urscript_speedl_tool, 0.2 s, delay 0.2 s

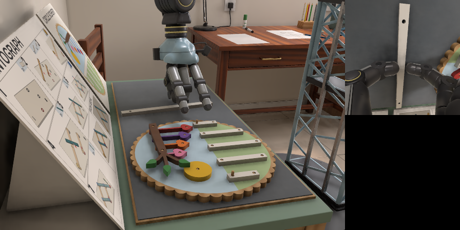R 24 334 816, 6 98 -17, 33 -18 -93, 12, tips 0 -19 158, 30 124 157, 0 17 160, -30 124 157. Camera 1123, 1 42 91, 100 -2 0

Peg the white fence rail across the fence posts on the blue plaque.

speedl(in_tool([0.002, -0.002, 0.007, 0.00, 0.00, 0.00]), a=5)
rq_move(234)
set_thumb([0.000, 0.000, 0.000])
set_index([0.000, 0.000, 0.000])
set_middle([0.000, 0.000, 0.000])
set_ring([0.000, 0.000, 0.000])
